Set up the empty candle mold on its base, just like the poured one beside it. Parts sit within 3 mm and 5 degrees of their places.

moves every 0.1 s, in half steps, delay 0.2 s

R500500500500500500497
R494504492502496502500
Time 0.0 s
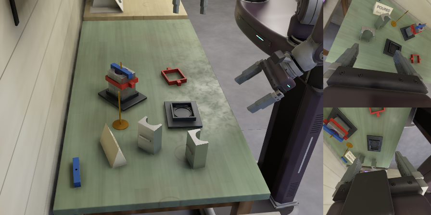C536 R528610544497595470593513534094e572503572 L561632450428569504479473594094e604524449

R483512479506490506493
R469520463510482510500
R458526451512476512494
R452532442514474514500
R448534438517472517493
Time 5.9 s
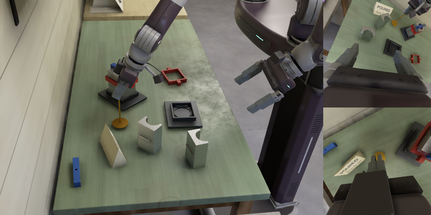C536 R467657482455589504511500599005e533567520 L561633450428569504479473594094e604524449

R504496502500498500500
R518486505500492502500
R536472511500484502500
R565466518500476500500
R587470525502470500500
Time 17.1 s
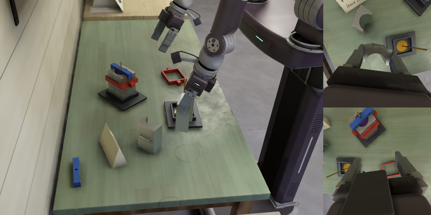C536 R500640543454588486472500596094e563533566 L520650464466593512533500595066e561531464

L474494553500538502500
L472494553502538502500
L474494553502538500500
L476496553500538500500
L478496553500538502500
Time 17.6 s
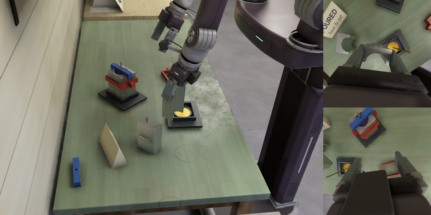C536 R500640543454588486472500596094e563533566 L511649479471593524564500577066e553531470

L482496557502538502500
L486496556502538500500
L494496558500538500500
L504498558500536502500
L518500553502536502500
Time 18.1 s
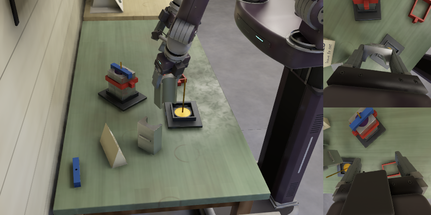C536 R500641543454588486472500596094e563533566 L506650494482593532587500549066e547534477

L532504547502538500500
L541508535500536500500
L547512522500532500500
L550518504502522500500
L550524488502510500500
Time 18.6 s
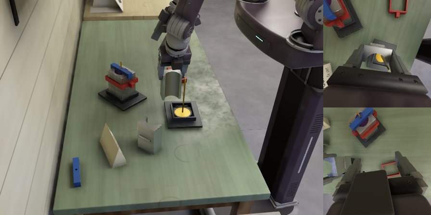C536 R500641543454588486472500596094e563533566 L512651506492593536598500520066e546535485

L537520483
L524514485
L514506492
hold
hold
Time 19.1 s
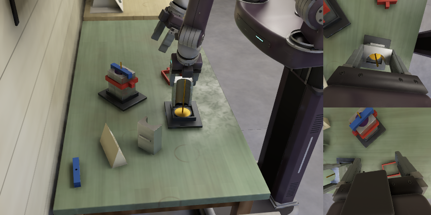C536 R500640543454588486472500596094e563533566 L522657504496593537599500510066e546538483

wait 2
L500502500500502500500
L502506502
L502506502
L502506502
L502506500
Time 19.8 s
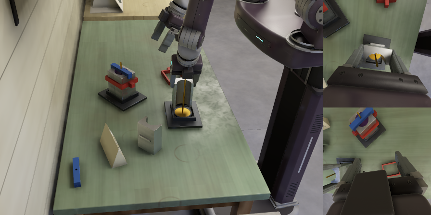C536 R500641543454588486472500596094e563533566 L522658504497593537600500509066e545539483

L502504500
L502504500
L502508500
L502508500
L500512500
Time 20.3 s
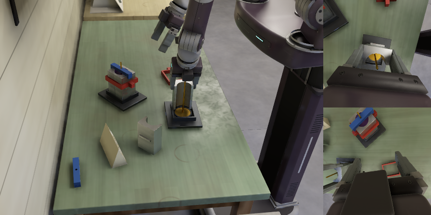C536 R500641543454588486472500596094e563533566 L522661504497593537600500509066e544541483

L498508500
L500502500500500502500
hold
hold
hold
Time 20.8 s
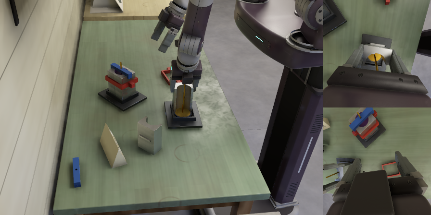C536 R500641543454588486472500596094e563533566 L523663504497593537600500509066e543543483

L500500500500500500518
hold
hold
hold
L502496500
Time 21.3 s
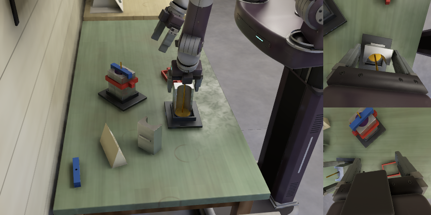C536 R500640543454588486472500596094e563533566 L522663504497593537600500509084e543543483

L502480500
L502460500500500500506
L500440500
L500426500500500500504
L502422502
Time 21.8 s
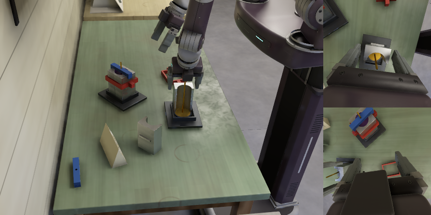C536 R500641543454588486472500596094e563533566 L522659504496593537600500509090e545539483

L502426502
L502436500
L500450500
L500472500
hold
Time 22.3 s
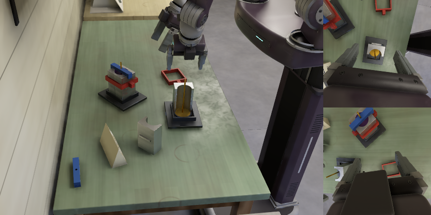C536 R500641543454588486472500596094e563533566 L523640504496593536600501509094e555524483

hold
hold
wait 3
L502500502
hold
hold
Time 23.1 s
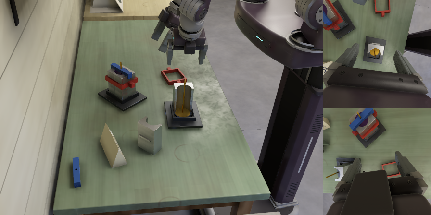C536 R500640543454588486472500596094e563533566 L522636504496593536600500509094e557522483

hold
B501503496
B504510486
B509520471
B514530456
B518539444
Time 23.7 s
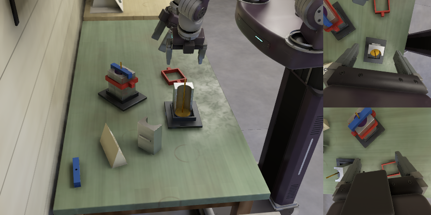C536 R500640544454588487475501597094e563533565 L521636505497593536600500506094e556522483

B521545435
B523548430
B523548429
B522545432
B520541439
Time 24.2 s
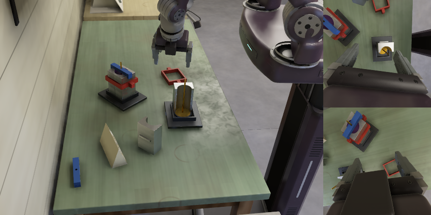C536 R499640545452588498497500600094e565533552 L511636502506593536599500483094e541522474

B516535450
B511526462
B506515478
hold
hold
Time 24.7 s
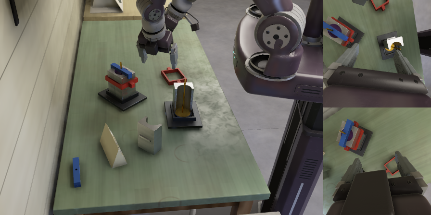C536 R498640546453588508517500599094e565533540 L502636501513593535594500465094e525522468

L504498502
hold
hold
hold
hold
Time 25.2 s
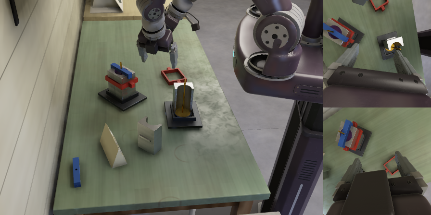C536 R498640547453588508517500599094e565533540 L502636502513593534593500464094e524522468

R501502478500492500500 L487498480500496500500
R500504452500484498500 L471496457500492500500
R498506428502476498500 L456494435500488500500
R497508410502470498500 L445492422500484500500
R499510400500466496500 L439492412500482500500
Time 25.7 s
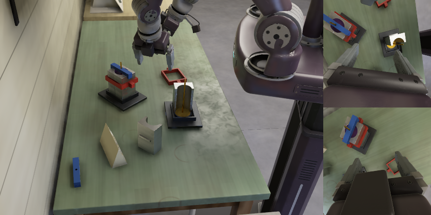C536 R498641540453588504509500600094e564534538 L498636496512593535595500468094e522522465

R499510396500464496500 L437494410498482502500
R499512394500464496500 L435494410498482502500
R499512394500464496500 L435494408498482500500
R499512394500462496500 L435496408498482500500
R499512396500462496500 L435498410500482502500
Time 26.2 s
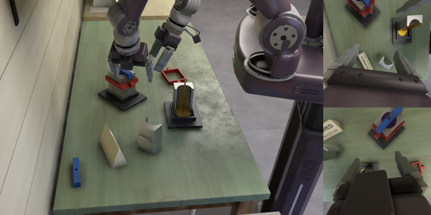C536 R497644513457590492478498597094e559534529 L481634472505593537599500485094e517523450

R499512396500464498500 L437500412500482502500
R499514394498464498500 L439502418498482500500
R499514396498464496500 L450504430498486500500
R499514398500462496500 L460508445498488502500
R501516402500464496500e472520445 L473510463498492502500
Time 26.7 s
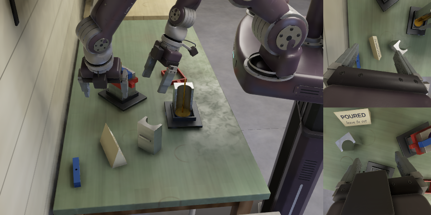C536 R497648484465591480447498584094e550537515 L464634448500593537600500501094e511529435

R501516412500468498500e476524451 L485510478498494502500e496510492
R500516428500474498500 L494506492e496510494
R500514442498480498500 Le500504498
R501514460498484498500
R499512476498490500500
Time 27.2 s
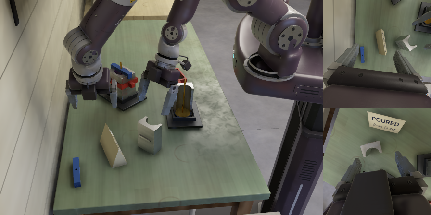C536 R497653461475593472425499566094e541541500 L459636441497593537600501506094e509535430

R500506490498496500500
hold
hold
hold
hold
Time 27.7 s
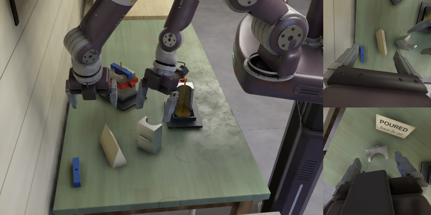C536 R497655457477593470421500561094e540545497 L459636441497593536600501506094e509535430

hold
L502498502
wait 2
R496516494500498500497
R492534488502498500490
R492544488
R494542488
R498532492
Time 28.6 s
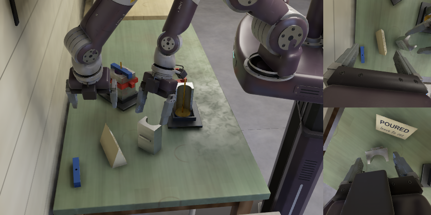C536 R496659455478593470420500560084e538548495 L459636441497593536600501506094e509535431

R500520496
R500508498
hold
hold
R502498502498500502474
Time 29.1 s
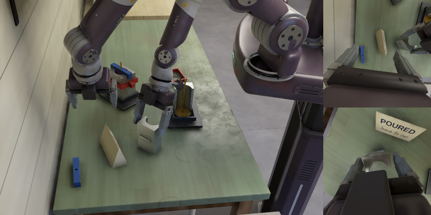C536 R494667453478593471420500560084e536555493 L458636441497593536600501506094e509535431

hold
R502498502500500500500
hold
hold
R502492500
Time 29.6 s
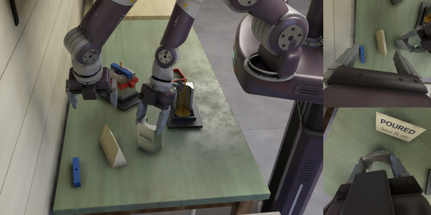C536 R494667453477593470420500560066e537556493 L459636441497593536600501506094e509535431

R502482500
R500468500
R500460500
R502462502
R502470502
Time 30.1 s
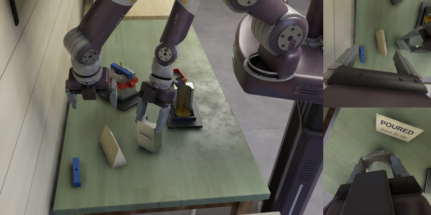C536 R494664453477593470420500560066e537552493 L458636441497593536600501506094e509535431

R502482500
hold
hold
hold
R513492516500492500500
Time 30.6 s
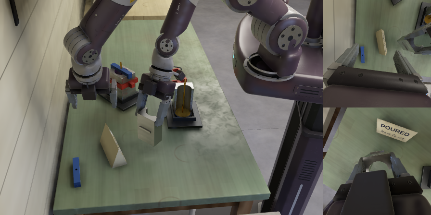C536 R494658453477593470420500560066e537547494 L458636441497593536600501506094e509535431

R525490529500482500500
R537486543498474500500
R550486556498468500500
R556486562500464500500 L502498502500500500500
R556488564500462500500
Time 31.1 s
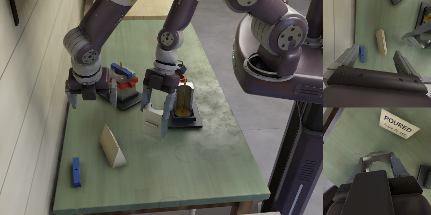C536 R500656460482593467412500548066e540546499 L458636441497593536600501506094e509535430

R556488564500462500500e530488553 Le500500498
R556490564500462500500
R556494562500464500500
R552496556500466498500
R544500549500470498500
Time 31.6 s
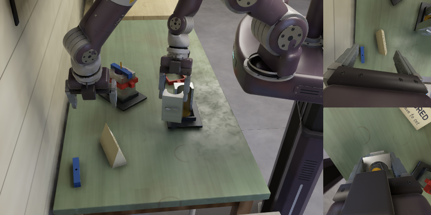C536 R515654477494593463401500514066e548542514 L458636441497593537600500506094e509535430

R533506539500476500500
R523510527500484500500
R515508516500490500500
R508504508500494500500
R504500502500498500500
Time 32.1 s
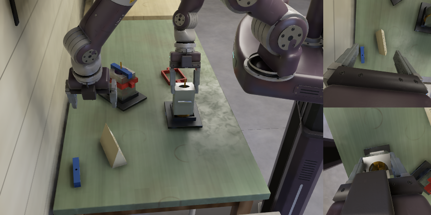C536 R523656488503593463400500492066e550541521 L458636441497593537600501506094e509535430

hold
hold
R502500506
R502502512
R502504514
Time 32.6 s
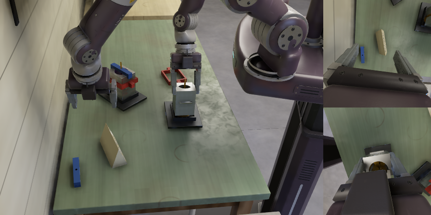C536 R524657488504593463400500491066e550542521 L458636441497593537600501506094e509535430

R504504512500500502500
R504506508
R502504506
R502506504
R502506502
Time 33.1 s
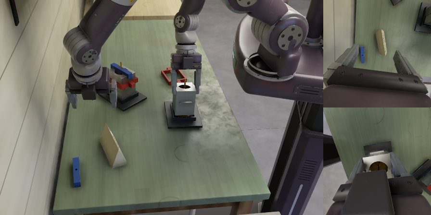C536 R524659491503593463400499491066e550543522 L458636441497593537600501506094e509535430

R502506502
R502506502
R502508502
R502506500
R502504502
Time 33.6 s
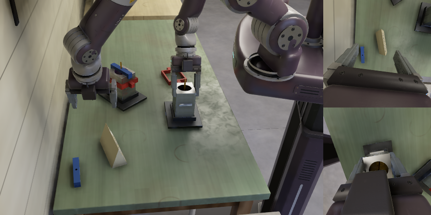C536 R524661491503593463400499491066e549545522 L458636441497593537600501506094e509535430

R502502502
hold
hold
hold
R500500500500500500518
hold
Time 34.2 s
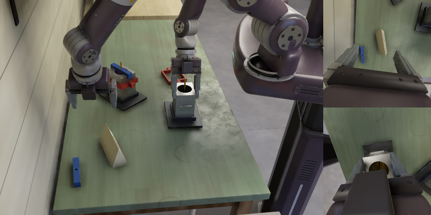C536 R524663491503593463400499491066e549547522 L458636441497593537600501506094e509535430

R502500502
hold
R502488500 L508496512
R502470500 L517494529500498500500
R504460510500502500500 L528498553500496500500
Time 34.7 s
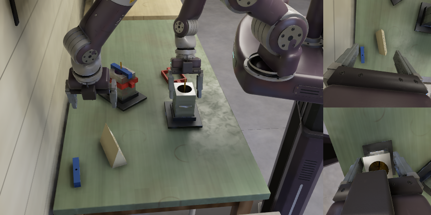C536 R524663491503593463400499491084e549547522 L458636441497593537600501506094e509535430

R509460526500508500500e523464519 L540506575500496500500
R516464548500514500503e533466533 L547512589500494500500
R520466569500520500500e533466543 L549516592500494500500
R525470585500524498505e524460547 L551518592500494500500e505492530
R527474593500526498500e514460550 L549520594500494500500e507494530
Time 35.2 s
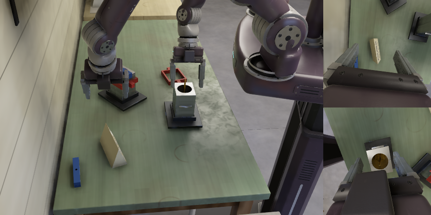C536 R526654496500593463400499497084e554538526 L466637456496593536599501510094e511530439

R529478595502526500500 L549524594500494500500
R529478597502526500500 L549524594500494500500
R529480597502526498504 L549524592500494500500
R527482597502526498500 L549524592502494500500
R527484597502526498500 L547526593502494500500
